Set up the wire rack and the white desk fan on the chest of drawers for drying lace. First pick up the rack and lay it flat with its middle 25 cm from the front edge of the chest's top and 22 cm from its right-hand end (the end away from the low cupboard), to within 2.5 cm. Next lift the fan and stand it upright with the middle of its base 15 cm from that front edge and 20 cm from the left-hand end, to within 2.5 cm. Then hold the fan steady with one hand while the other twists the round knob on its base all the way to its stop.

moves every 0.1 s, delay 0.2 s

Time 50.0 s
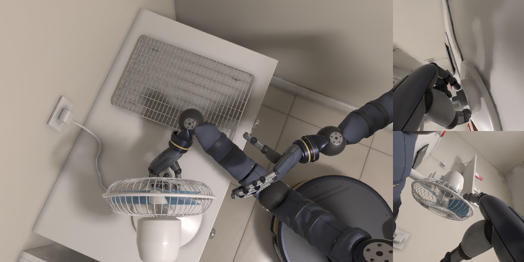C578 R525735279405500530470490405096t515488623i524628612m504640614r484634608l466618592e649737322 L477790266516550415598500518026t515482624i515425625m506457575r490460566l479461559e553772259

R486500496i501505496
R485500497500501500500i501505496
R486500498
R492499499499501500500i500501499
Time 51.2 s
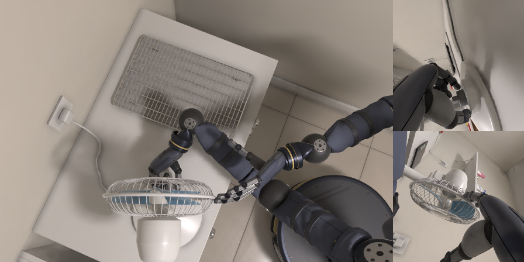C578 R517735276405501531469488406096t515488623i524627612m504634617r485628613l466615595e643737316 L477790266516550415598500518026t515482624i515425625m506457575r490460566l479461559e553772259

R499501502i500499501m501487506
Ri500501499
Ri500502498m503497501
Ri500504497m504505498
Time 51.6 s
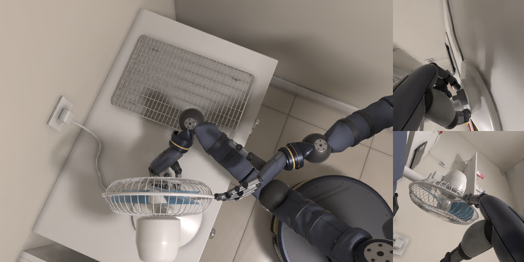C578 R517735276405501530470488405096t515488623i523623615m503625622r485627613l467615594e643737316 L477790266516550415598500518026t515482624i515425625m506457575r490460566l479461559e553772259

Rm505509496
Rm505511494
Ri501504497m504512492
Rm500509494
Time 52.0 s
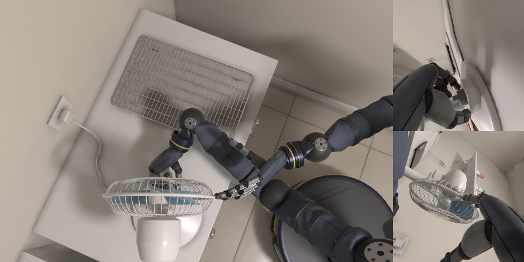C578 R517735277405501530470488406096t515488623i523624615m507633618r485627613l467615594e643738316 L477790266516550415598500518026t515482624i515425625m506457575r490460566l479461559e553772259

Ri501505496m497501499
Rm495494504
Ri502505496m497492505 Lt500495500i500504500
Rm499495504
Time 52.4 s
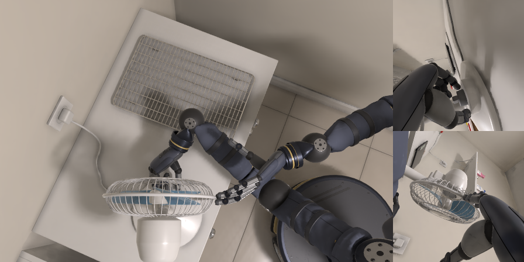C578 R517735277405501531469488406096t515488623i523625614m505637614r485627613l467615594e643737316 L477790266516550415598500518026t515482624i515425625m506457575r490460566l479461559e553772259

Rm500495503 Lt500495500i500504500
Ri502505496m500493504 Lt500496500i500504500
Rm501491505 Lt500496500i500504500
Ri500505496m501490506 Lt500496500i500504500
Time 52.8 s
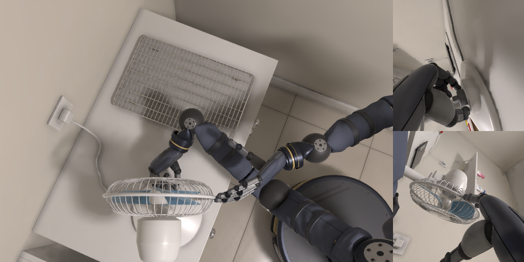C578 R517735276405501531469488406096t515488623i524626614m504633617r485627613l467615594e643737316 L477790266516550415598500518018t515476624i515429625m506457575r490460566l479461559e553772259

Ri499505496 L500500500t500496500i500499500
Ri499503498 Lt500496500
Ri499501500m502493504 Lt500497499i500505499m500500499
R498501503i500499501m502495502 Lt500489497i501515497m500500497r500499498l500500498
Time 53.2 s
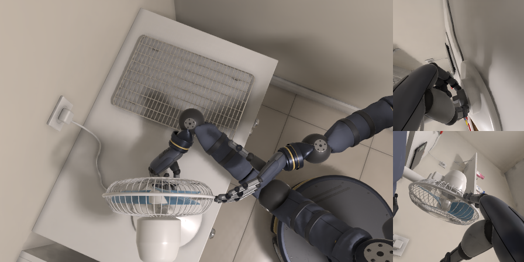C578 R517735276405501530470488405096t515488623i524629612m504630620r485627613l467615594e643737316 L477790266516550415598500518015t516473625i515429625m506457575r490460566l479461559e553772259

Ri500498502m502499500 Lt502481494i503522494r500500497
Rm503502498 Lt502479493i503523493m500500497r500500497l501500497
Rm503504496 Lt502478493i503523493m500500497r500500497
Rm503506495 Lm500500497r500500497l501499498
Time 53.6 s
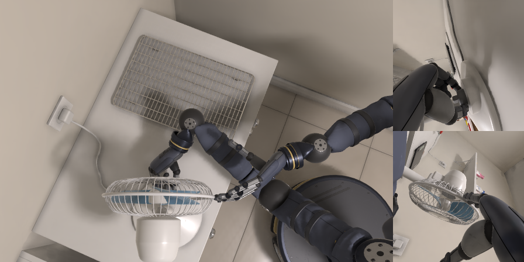C578 R517735276405501530470488405096t515488623i524627613m504629620r485627613l467615594e643737316 L477790266516550415598500518012t515471624i515432625m506457572r490460563l479461557e553772259

Rm502506496 Lm500500497r500500497l500500498
Rm500503499 Lm500500497r500500497l500500498
Rm498499502
Rm497495505 L500500500500502500500m500500497r500499497l500499498
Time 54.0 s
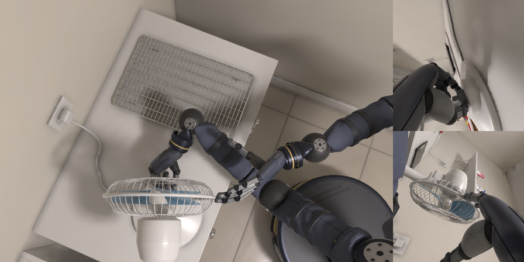C578 R516735277405501531469488406096t515488623i524627613m506636615r485627613l467615594e643737316 L477790266516550415598500518012t515471624i515432625m506456568r490460560l479460554e553772259

Ri500499500m496495505 L501500500499506500500
Rm496493505 L502500501499510500500
R499500501i501500500m496489506 L502501501498515500500m500499498r500499499l500499498
Rm499491505 L503501500498518500500
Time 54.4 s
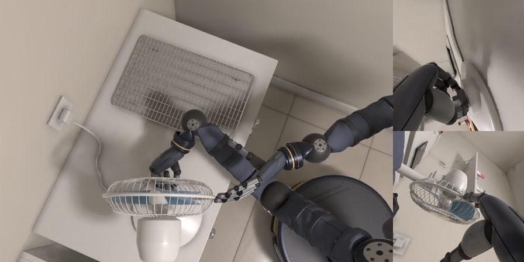C578 R517735276405501530470488405096t515488623i523626613m502634618r485627613l467615594e643737316 L477790266509550414600500510012t515471624i515432625m506456565r490459557l479459552e555775257

Rm502494503 L503500500498518500500
R499501502500501500500i499500500m507499500 L503501500498518500500m500499499r499498499
Ri499500500m510503497 L503501500498518500500
R498501502m510505495 L503501500498518501500
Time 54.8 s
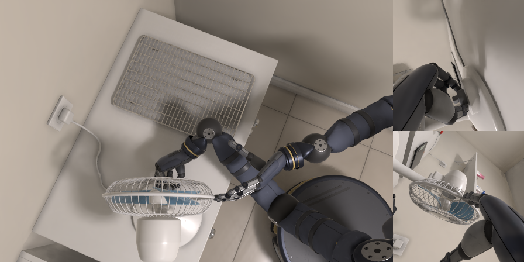C578 R517735276405501530470488405096t515488623i524626613m501630620r485627613l467615594e643737316 L478790266485547413599500483013t515471624i515432625m506455563r490458556l478459551e562784247

Rm509504495 L502501500498518501500
Rm504502497 L502500499498519501500
Rm497498501 L503500499499519501500
Ri501500500m490494505 L503500499499518501500
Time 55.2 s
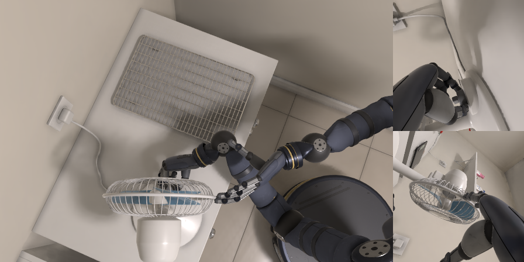C578 R516735276405501531470488406096t515488623i523627613m511635614r485627613l467615594e643738316 L478790266461544419590500456013t515472624i515433625m506455563r490457556l478459551e567790235

Rm490495505 L502500499498518501500
Ri502500500m490495504 L502501499498518501500
Ri502499501m493495504 L502501499499518501500
Ri501498502m498494505 L502500498499518501500
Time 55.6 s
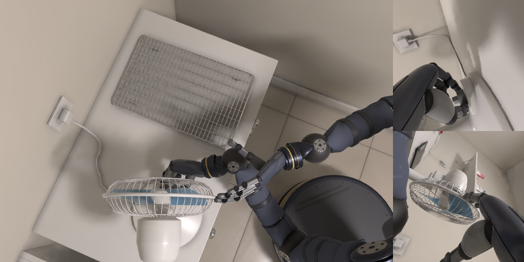C578 R517735276405501530470488405096t515488623i524626613m500633618r485627613l467615594e643737316 L478790266440542432575500434013t515472624i515433625m506455563r490457556l478459551e570792221

Rm506496504 L502500498499518501500
Ri499499501m510496502 L502501498499518502500
Rm510500499 L502501498499519502500
Ri499501499m510504496 L501500498499519502500
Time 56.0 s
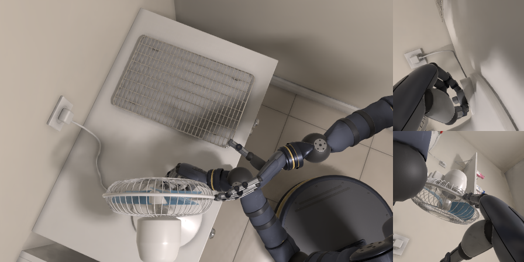C578 R517735276405501530470488405096t515488623i525625614m499630620r485627613l467615594e643738316 L478790265423540451554500416013t515472624i515433625m506455563r490457556l478459551e570792205

Rm510504495 L501500498499518502500
Ri500503498m509504495 L501500498499518502500
Ri501505496m503500498 L501500498500518502500
Rm495497502 L501500498500518501500
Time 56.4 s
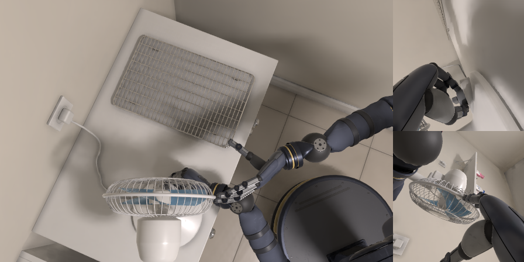C578 R516735276405501530470488405096t515488623i523624615m511635615r485627613l467615594e643738316 L479790265411537473529500404013t515472624i515433625m506455563r490457556l478459551e567785188

Ri502505496m490496505 L501500498500519500500
Ri503505496m490495505 L500500498500519500500
Rm490495504 L500500497500518500500
Ri503505496m493494505 L500500497500518500500
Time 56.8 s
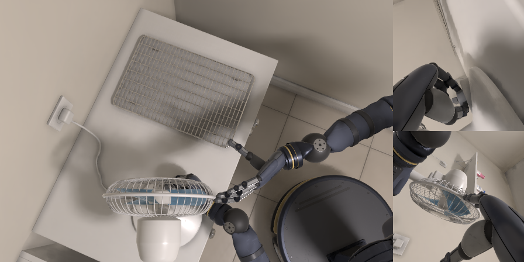C578 R516735276405501530470488405096t515488623i524626614m503634617r485627613l467615594e643737316 L479790265407536499501500400014t515473624i515433625m506455563r490457556l478459551e560773171

Ri502505496m498493505 L499500498500518500500
Ri501505496m506494504 L499500498500518500500
Ri499505496m510496502 L499500498500519501500
Ri498502499m510500499 L499500498500517501500
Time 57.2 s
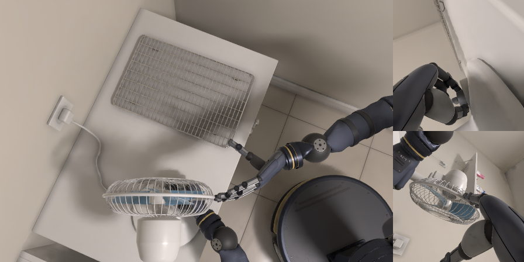C578 R517735276405501530470488405096t515488623i526629612m497631620r484627613l467615594e643737316 L479790264410536524474500403014t515473624i515434625m506455563r490457556l478459551e551755161

Ri499499501m510503496 L499500499500513500500
Ri499496503m510504495 L500500500500508500500
Rm509503496
Rm503500500 Lt501477492i504520493
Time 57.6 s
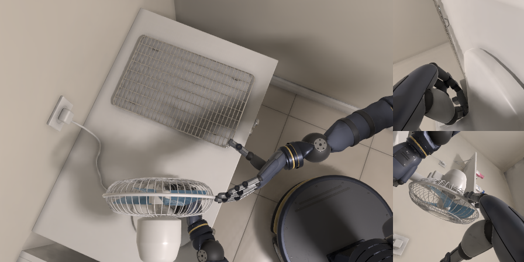C578 R517735276405501530470488405096t515488623i524629612m508634616r485627613l467615594e643738316 L479790264416536541456500410013t516473624i515434625m506455563r490457556l478459551e545742159

Ri500498501m496496504
Rm490496505
Ri500498501m490495505
Ri500498501m490494505 L500501501500501500500
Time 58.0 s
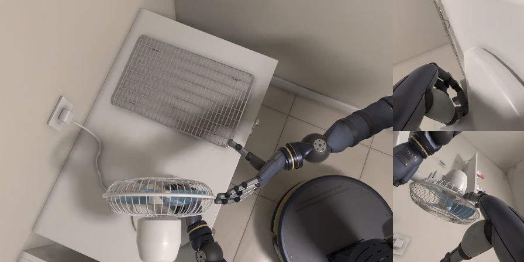C578 R517735276405501530470488405096t515488623i524626613m507635616r485627613l467615594e643737316 L479790264416536541456500410014t516473624i516434625m506455563r490457556l478459551e545742159

Rm493491505
Ri500497503m498490505
Ri500495504m505495502
Rm510499500
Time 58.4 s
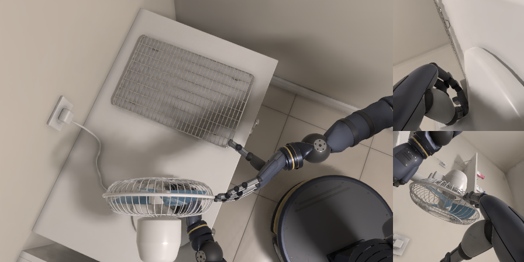C578 R517735276405501530470489405096t515488623i523625614m497630620r484627613l467615594e643737316 L479790264416536541456500410014t516473624i516434625m506455563r490457556l478459551e545742159

Ri501499500m509502497
Ri501504497m510504496
Rm510504496
hold
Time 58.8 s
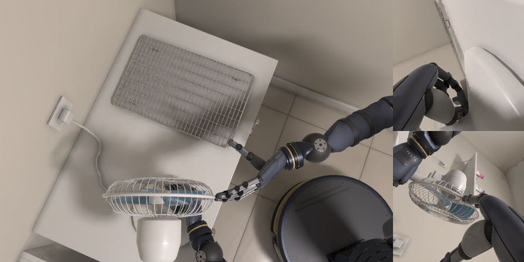C578 R517735276405501530470488405096t515488623i523622617m505632617r485627613l467615594e643738316 L479790264416536541456500410014t516473624i516434625m506455563r490457556l478459551e545742159

Ri501505496m501501501
Rm493496505
Rm490495505
Ri502505496m490493505
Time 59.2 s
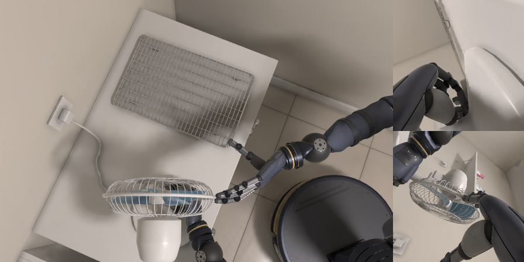C578 R517735276405501530470488405096t515488623i523623616m510635616r485627613l467615594e643737316 L479790264416536541456500410014t516473624i516434625m506455563r490457556l478459551e545742159

Rm491490505
Rm494489505
Ri501505496m500492503
Rm507496501
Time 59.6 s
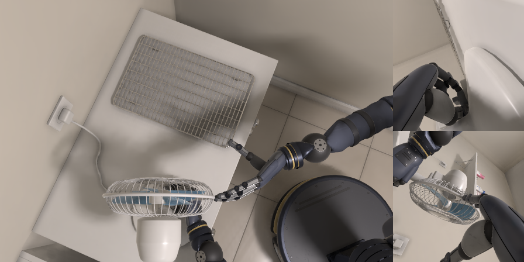C578 R517735276405501530470488405096t515488623i524624615m497629620r484627613l467615594e643737316 L479790264416536541456500410014t516473624i516434625m506455563r490457556l478459551e545742159

Ri500505496m509500499
Ri499505496m509505497
Rm510508495
Ri500503498m510507496
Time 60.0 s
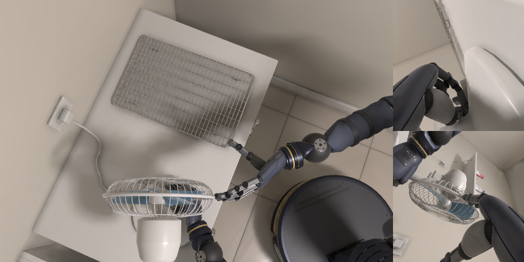C578 R517735276405501530470488405096t515488623i524626614m502629619r485627613l467615594e643738316 L479790264416536541456500410014t516473624i516434625m506455563r490457556l478459551e545742159

Rm508504498
Rm502498503
Ri501502498m495495505
Ri501500500m490494505
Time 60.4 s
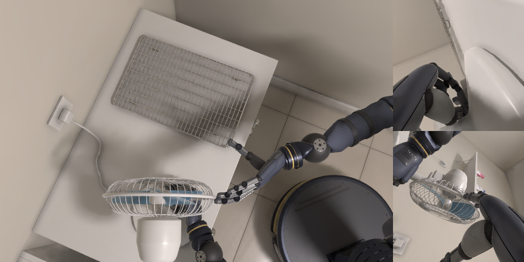C578 R516735276405501531470488406096t515488623i524628612m511636615r485627613l467615594e643738316 L479790264416536541456500410014t516473624i516434625m506455563r490457556l478459551e545742159

Ri500499500m491490506
Rm491488506
Rm494490504
Ri500503498m499494502
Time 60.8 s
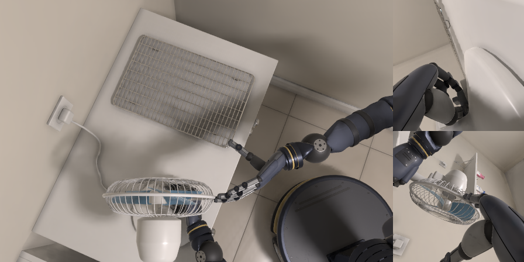C578 R517735276405501530470489405096t515488623i524625614m500631619r485627613l467615594e643737316 L479790264416536541456500410014t516473624i516434625m506455563r490457556l478459551e544742159

Rm506500499
Ri500503498m509504497
Ri500499500m509507495
Ri500499501m510508495
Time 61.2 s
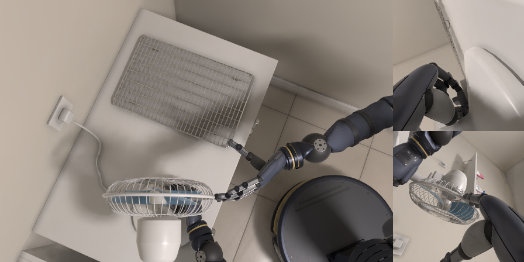C578 R517735276405501530470488405096t515488623i524628612m500629619r485627613l467615594e643737316 L479790264416536541456500410014t516473624i516434625m506455563r490457556l478459551e545742159

Rm510506496
Rm506500501
Rm499495505
Ri501501499m492495505
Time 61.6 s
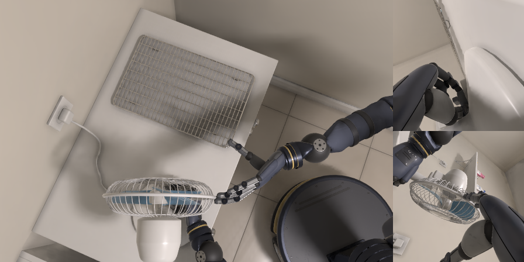C578 R516735276405501531469488406096t515488623i523627613m511637614r485627613l467615594e643737316 L479790264416536541456500410014t516473624i516434625m506455563r490457556l478459551e545742159

Ri501503498m490493506
Ri501502498m491489506
Ri500499500m491488505
R499500502m495493503
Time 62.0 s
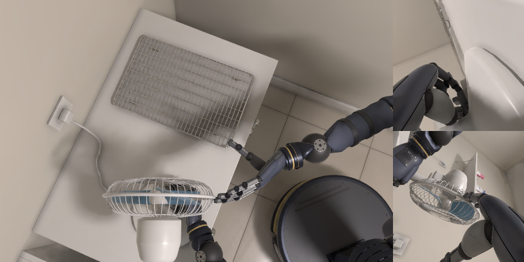C578 R517735276405501530470488405096t515488623i524629612m502633619r485627613l467615594e643737316 L479790264416536541456500410014t516473624i516434625m506455563r490457556l478459551e545742159

Ri499499501m501496501
Ri499499501m509500499
Rm509503497
Ri500500501m509505496
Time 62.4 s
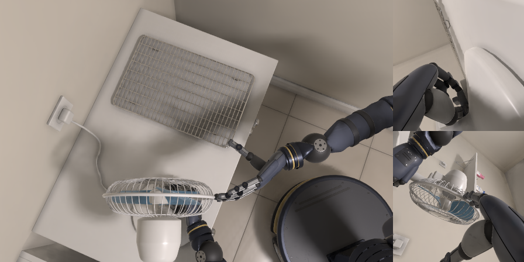C578 R517735276405501530470488405096t515488623i524627613m499628620r485627613l467615594e643737316 L479790264416536541456500410014t516473624i516434625m506455563r490457556l478459551e545742159

Rm510506496
Rm509503499
Ri500501499m505497503
Ri501505496m498495505 Lt500485496i501513496
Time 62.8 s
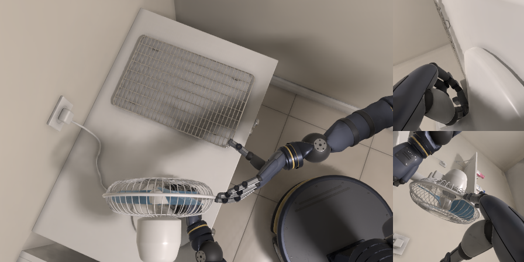C578 R516735276405501531469488406096t515488623i523626614m510635615r485627613l467615594e643738316 L479790264416536541456500410014t516473624i516434625m506455563r490457556l478459551e545742159

Ri501505496m491495505 Lt500496499i500503499
Rm490493505 Lt500501500i500499500
Ri500502498m491491505 Lt500502500i501497500
Ri500501499m492490504 Lt500502500i500496500
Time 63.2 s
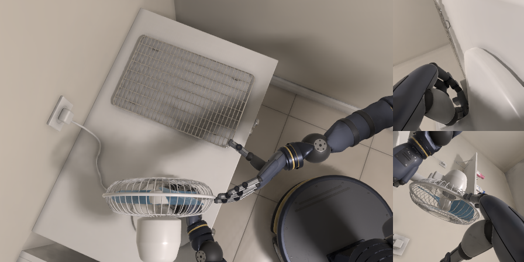C578 R517735276405501530470488405096t515488623i524627613m503633618r485627613l467615594e643737316 L479790264416536541456500410016t516475625i516434625m506455563r490457556l478459551e544742159

Ri500501499m497493502 Lt500505499i500494500m500500501r500500501l500500501
Rm503498500 Lt500507499i500494500m500501505r500502504l500501504
Rm509502498 Lt499507499i499496500m500502507r500501503l501503504
Ri500504497m509506496 Lt499507500i499498500m500502508r500502506l500501504
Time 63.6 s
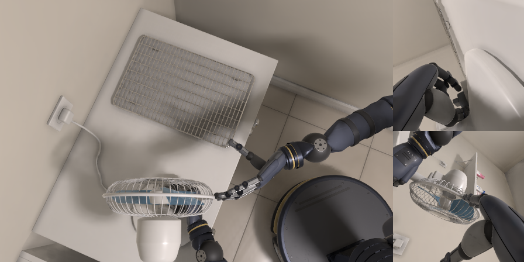C578 R517735277405501530470488405096t515488623i524625614m498627620r484627613l467615594e643737316 L479790265416536542455500411022t516478624i516427625m506455564r490458557l478459552e544742159

Ri500505496m510508495 L497501498i499499500m500500506r500500504l500500502
Ri500504497m510507496 L497501496t499506500m500500504r500500504l501500502
Ri500502499m507502500 Lt498506500r500500502l501500502
R503500500i501503498m499498503 L500499496500499500500t498507500m500500502r500500502
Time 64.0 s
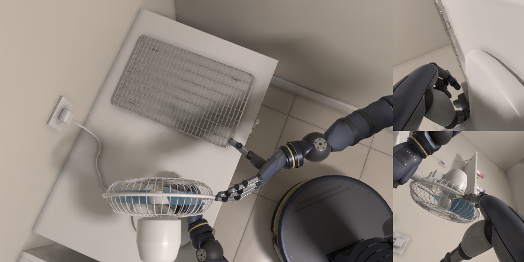C578 R517735277405501531469488406096t515488623i523626613m509636615r485627613l467615594e643738316 L479790265416536542455500410024t516480624i515425625m506457573r490459563l478460556e544742159

R515500502501499500500i501505496m492493505 L509495494500494500500r500500502l500500502
R525499506502499500500i501500499m490490506 L519491493500491500500t498508500
R530494516503500501500i500498501m495496502 L528488497500492501500r500501501
R529489526504500502500i500499501m500501499 L534487503500494502500t500501500r500501501l501500501
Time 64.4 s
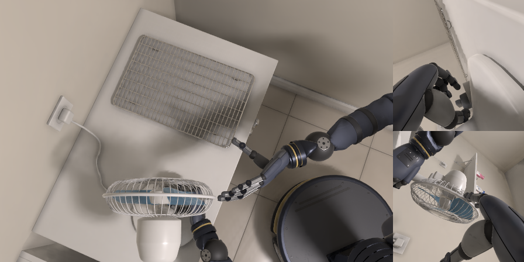C578 R522735278405501530470489405096t515488623i524629611m504630620r485627613l467615594e647737320 L483788263414536535462500407028t514484624i515425625m506457574r490459565l478461558e550746157

R525485534505501503500 L538488509500496502500t501496500
R521484536505501504500 L538489512500498502500t501495500
R517485531504501503500i499500500 L534490511500499503500t501496500
R513489522503501502500i500499500 L526492508
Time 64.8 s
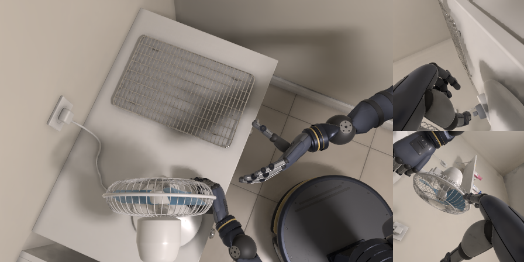C578 R533729291405495531470494405096t515488623i524628613m503631619r485627613l467615594e660734330 L499783266410534529469499405028t514484624i515425625m506457574r490460566l479461559e561755155

R506494511 L514496503
hold
hold
Ri500499501 L499500500
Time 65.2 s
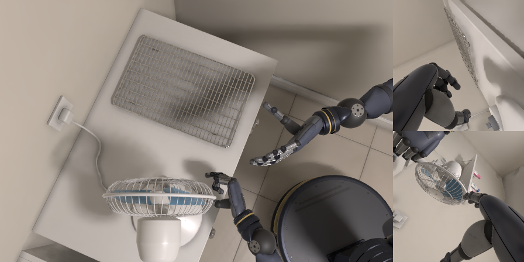C578 R537726297405492531469497405096t515488623i524626613m503631619r485627613l467615594e664732333 L506781268410532529469498405026t515482624i515425625m506457574r490460566l479461559e565759155

hold
Ri500500501
Ri500501500
R500500500
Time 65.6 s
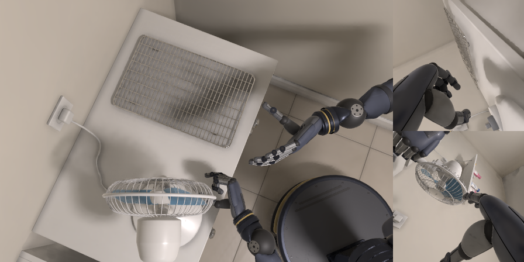C578 R537726297405492531469496405096t515488623i524626614m503631619r485627613l467615594e664732333 L506781268410532529469498405026t515482624i515425625m506457574r490460566l479461559e565758156

hold
hold
hold
hold
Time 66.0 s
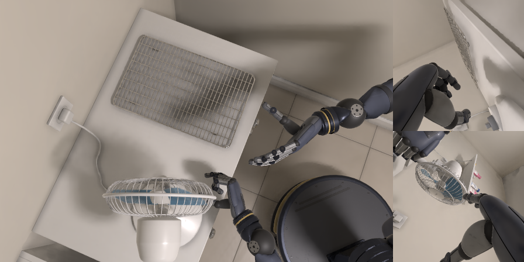C578 R537726297405492531469496405096t515488623i524626613m503631619r485627613l467615594e664732333 L505781268410532529469498405026t515482624i515425625m506457574r490460566l479461559e565758155

hold
hold
hold
hold
